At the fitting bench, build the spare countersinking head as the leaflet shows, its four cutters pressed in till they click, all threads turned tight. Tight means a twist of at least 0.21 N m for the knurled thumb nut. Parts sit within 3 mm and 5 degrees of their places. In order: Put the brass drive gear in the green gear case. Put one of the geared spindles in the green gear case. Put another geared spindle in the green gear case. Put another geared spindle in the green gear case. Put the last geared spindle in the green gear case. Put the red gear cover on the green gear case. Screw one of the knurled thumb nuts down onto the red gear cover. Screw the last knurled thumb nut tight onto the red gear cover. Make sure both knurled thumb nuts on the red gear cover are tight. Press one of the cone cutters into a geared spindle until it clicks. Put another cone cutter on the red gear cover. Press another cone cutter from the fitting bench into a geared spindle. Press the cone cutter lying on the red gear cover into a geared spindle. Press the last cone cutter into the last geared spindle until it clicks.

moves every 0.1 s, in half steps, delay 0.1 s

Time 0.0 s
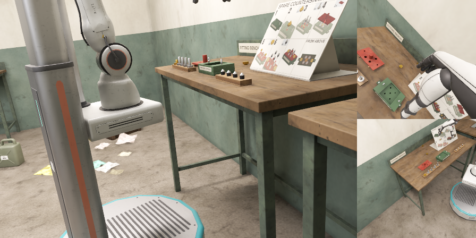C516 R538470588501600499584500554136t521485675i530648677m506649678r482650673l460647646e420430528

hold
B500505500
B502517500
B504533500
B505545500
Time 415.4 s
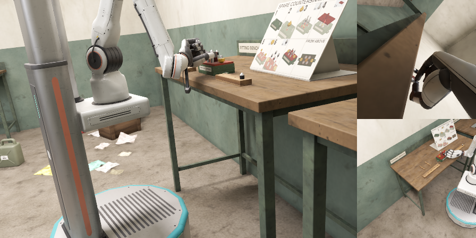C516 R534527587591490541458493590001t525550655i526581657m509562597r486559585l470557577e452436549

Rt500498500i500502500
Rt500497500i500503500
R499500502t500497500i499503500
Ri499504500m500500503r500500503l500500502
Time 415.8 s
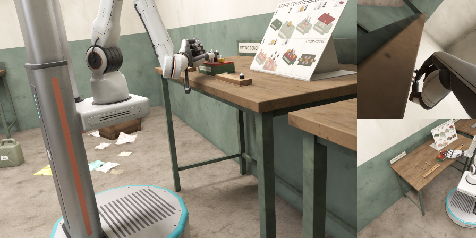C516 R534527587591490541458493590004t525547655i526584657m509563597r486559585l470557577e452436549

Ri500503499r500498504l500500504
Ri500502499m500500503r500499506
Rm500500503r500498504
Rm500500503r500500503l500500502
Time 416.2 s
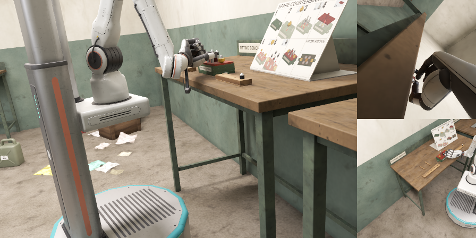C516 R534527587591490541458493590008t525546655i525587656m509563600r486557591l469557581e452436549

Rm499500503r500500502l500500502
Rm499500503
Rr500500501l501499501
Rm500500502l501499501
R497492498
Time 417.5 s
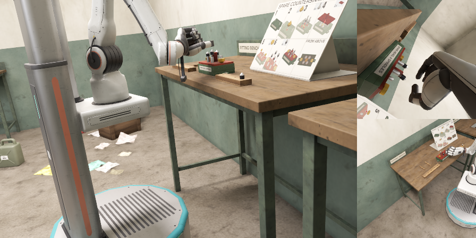C516 R532514585591491541458493591008t525546655i525588657m509562605r486557594l469555585e438431556

hold
Rt500499501i499501503m500500501
Rt500491510i498514514m499501516
Rt499471521i500534521m498514545
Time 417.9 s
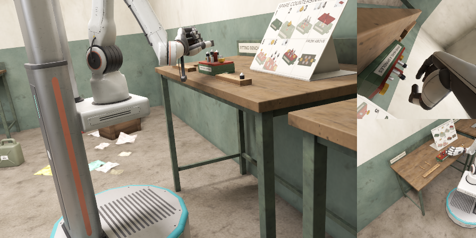C516 R532515585591490541458493590012t525543658i524592662m509561609r486557594l469555585e438431555

Rt500452520i505550516m498554566
Rt498451509i508542505m498585552
Rt498468500i508524499m502570525
Rt498486497m503533502
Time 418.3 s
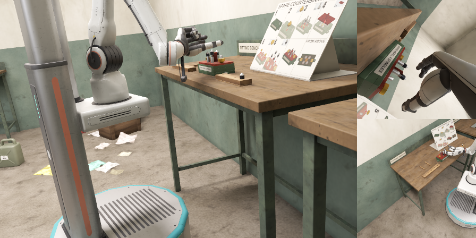C516 R532515585591490541458493590132t523489676i531646678m506639679r486557594l469555585e438431555

Ri503503499m502510499
Ri501501500m501504500
hold
hold
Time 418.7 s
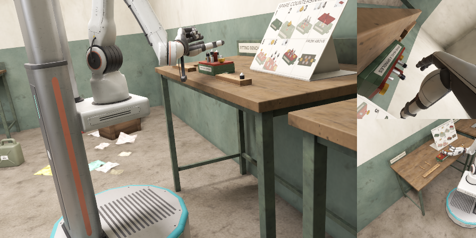C516 R532515585591490541458493590136t522484675i534649677m509650678r486557594l469555585e438431555

hold
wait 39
R500496500495498496500t499511502i500492501m500494500
R501494498488494493500t499516502i500486501m500488500
R502490497482492491500t499515501i500487501m500489500
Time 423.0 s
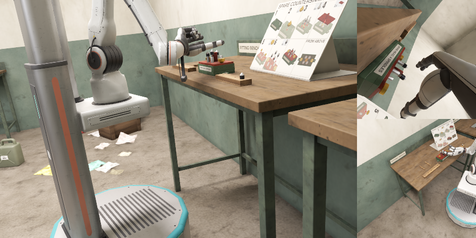C516 R532514585590490543457496590133t522491676i533643678m509646678r486557594l469555585e438431556

R504488498479490488500t500510500i500489500m500489500
R503486500474486485500t500509500i500489500m500488500
R504486498472484484500t500511500i500490500m500488500
R505486496472484484500t500511500i500490500m500488500
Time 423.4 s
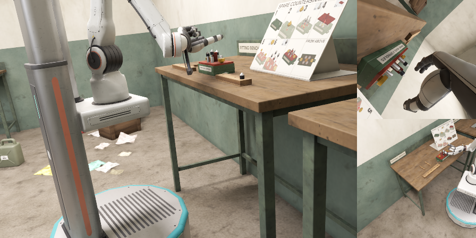C516 R532512585585489552450516585101t521506677i533627678m509630678r486557594l469555585e434430558

R505486496471486482500t500509500i500489500m500488500
R504486498471486482500t500509500i500489500m500488500
R503486500472484484500t500508500i500489500m500488500
R506486499472484484500t500509500i500488500m500488500
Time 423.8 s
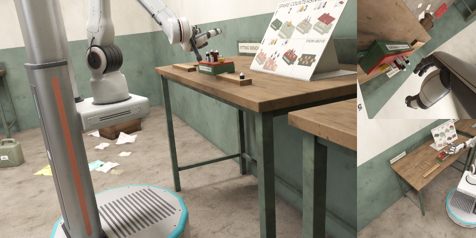C516 R533509585576491564444540572074t521518677i533613678m509615678r486557594l469555585e431430560

R506486499472484484500t500509500i500488500m500488500
R504486498471486485500t500509500i500487500m500487500
R504486498469486484500t500510500i500494500m500488500
R503484500472484484500t500511500i500493500m500494500
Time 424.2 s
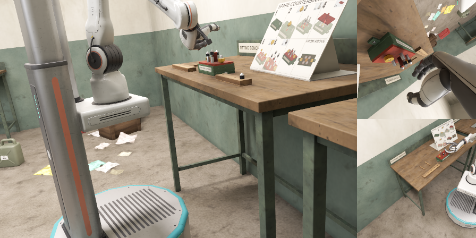C516 R533507585568497574443561555047t521529677i533598679m509599678r486557594l469555585e428429562

R504486501472484484500t500503499i500496499m500498499
R504488498472484484500t501514497i499490498m500492498r500501497l501501498
R504486498472484484500t500503500i500499500m500499500r499500500l501500500
R506488499471484485500t501510498i500496499m500496499r500500499l501501499
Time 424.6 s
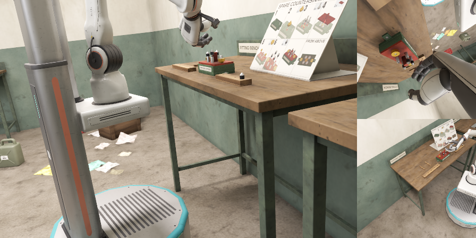C516 R534504585558506582446578532027t522541675i533590677m509590677r486558592l470556583e425429563

R504488501471484485500t499497501i501504501m500503501r500500502l500500501
R503488502471482485500r500500501
R502490501472482484500
R503490500474482485500
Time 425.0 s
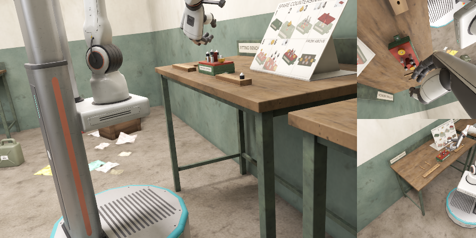C516 R534502586548518586453588507030t521541676i534593678m509592678r486557593l470556584e422429565

R503490500473482486500t500499500
R504490501471482485500
R503490502472482484500
R503492500474482485500
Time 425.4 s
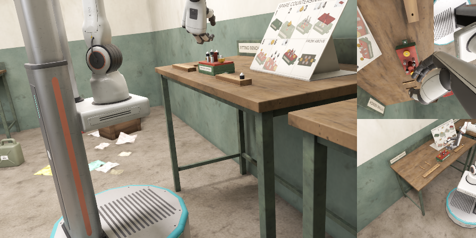C516 R535501586538531587465592482031t521540676i534593678m509593678r486557594l470556584e419429566

R502494501475482486500
R502496501483490492500
R500498500494498498500
hold
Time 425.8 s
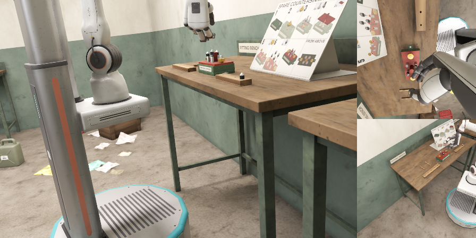C516 R535501586532542585475590465032t521540676i534593678m509593678r486557594l470556584e418429566

hold
R499498502489490494500
R502496501479482488500
R503496502473480486500
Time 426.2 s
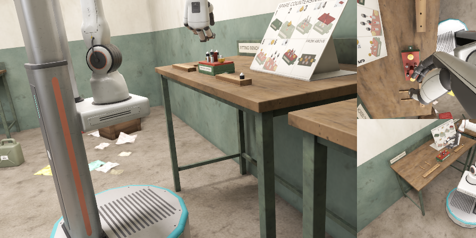C516 R535501586529545584479589460032t521540676i534593678m509593678r486557594l470556584e417429566

R503496502473478486500
R500496503473478486500
R500500503474480488500
R500502503474480488500
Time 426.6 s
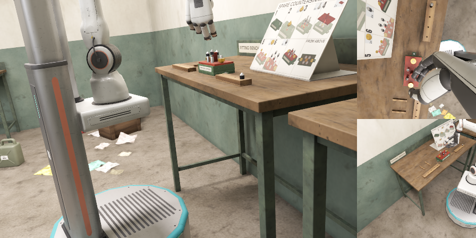C516 R535501586521559578496580440032t521540676i534593678m509593678r486557594l470556584e414429566

R502502501473478489500
R500502503473476489500
R500502503476476489500
R499504504475476490500
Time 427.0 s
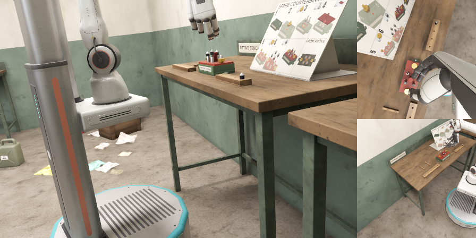C516 R535502586514572568514566426032t521540676i534593678m509593678r486557594l470556584e413429565

R500508503475476490500
R499510504475476490500
R498508503475476490500
R498508503475476490500
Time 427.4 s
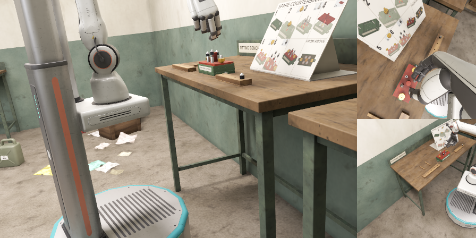C516 R535504586508584554533549420032t521540676i534593678m509593678r486557594l470556584e411429564

R498510503476476492500
R499512504475474493500
R500512503475474493500
R498514503476474494500
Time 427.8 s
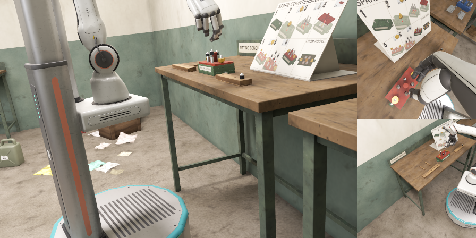C516 R534507586504592538551531420032t521540676i534593678m509593678r486557594l470556584e410429563

R498514503478474493500
R498514503476474492500
R496514505475474493500
R496516505476474494500
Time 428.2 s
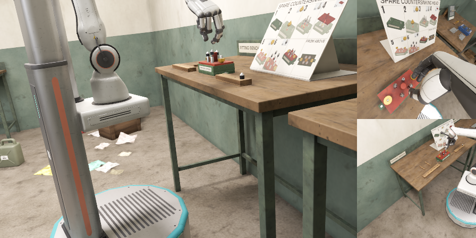C516 R534511586502598521568514428032t521540676i534593678m509593678r486557594l470556584e408430561

R498516503476474494500
R496516502478476496500
R495514504480478497500
R498512503484482498500
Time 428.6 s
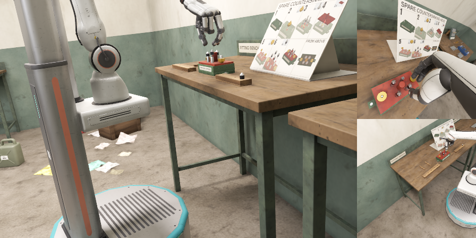C516 R533514586503600504581500441032t521540676i534593678m509593678r486557594l470556584e407430560

R499508502490486500500
R500504500496494499500
hold
hold
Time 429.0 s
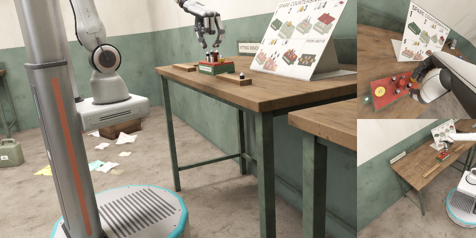C516 R533516586504600497585495448032t521540676i534593678m509593678r486557594l470556584e407430559

R503510500502498507500
R507522501501496511500
R507532501501498508500
R503530500
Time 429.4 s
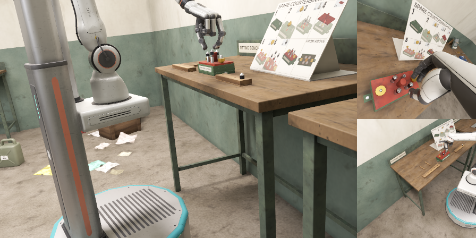C516 R534519586499600498586500449032t521540676i534593678m509593678r486557594l470556584e411429561

R498520499
hold
hold
hold
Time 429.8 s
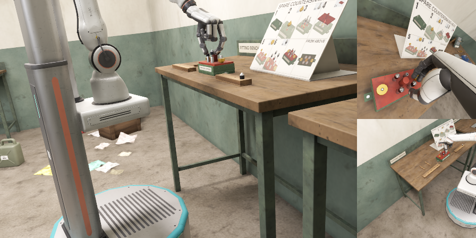C516 R534523586499600498586500449032t521540676i534593678m509593678r486557594l470556584e412429561

Rt500502500i500497500m500497500
Rt500504500i500494500m500495500
Rm500495500
Rt500504500i500494500m500495500
Rt500503500i500494500m500495500
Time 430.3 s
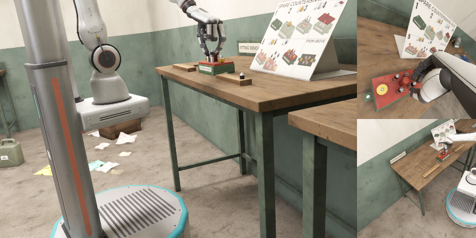C516 R534523586499600498586500449023t521543676i534588678m509588678r486557594l470556584e412429561

Rt500503500i500494500m500495500
Rt500503501i500494500m500495500
Rt500504500i500494500m500495500
Rt500505500i500494500m500495500
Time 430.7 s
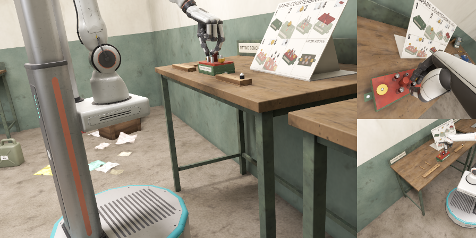C516 R534523586499600498586500449012t521547677i534580679m509581678r486557594l470556584e412429561

Rt500506500i500494500m500495500
Rt500501499i499498499m500499499
Rt500505498i499497498m500498498r500500499l501500499
Rt501508497i499497498m500497498r500500496l501501496
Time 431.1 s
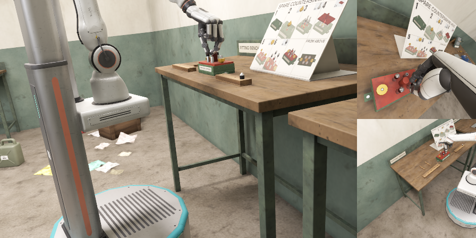C516 R534523586499600498586500449007t521549677i534576679m509579678r486557594l470556584e412429561

hold
Ri499496499r500500496l501501496
Rr500500496l501501497
Rr500501496l501501497
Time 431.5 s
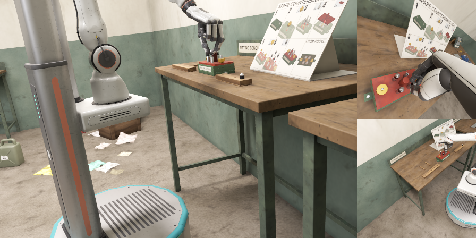C516 R534523586499600498586500449006t521550676i534576678m509579678r486557589l470557580e412429561

R500500500t501510498i499495498m499495498r500501496l500501497
R500512500t502518495i498491497m499491496r500501496l500500497
R500522500t503526491i497487495m499487494r500501496l500501497
R500530500l500501497
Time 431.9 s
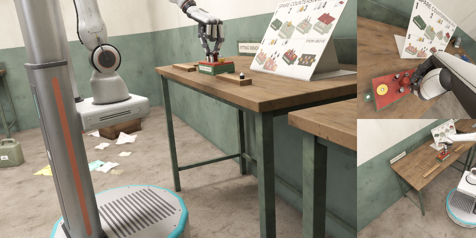C516 R534524586499600499586500449003t522552676i534575678m509578678r486558584l470558576e412429562

R500532500t502526490i496487495m499487494r499501497
R500526500r499502498l500501498
hold
R498512499
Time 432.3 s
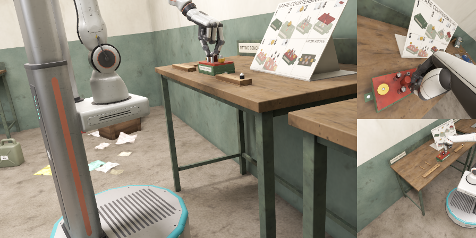C516 R534526586500600499586500449002t522552676i533574678m508577677r486560580l469559573e413429562

R498500499r500501499
R498498499
hold
hold
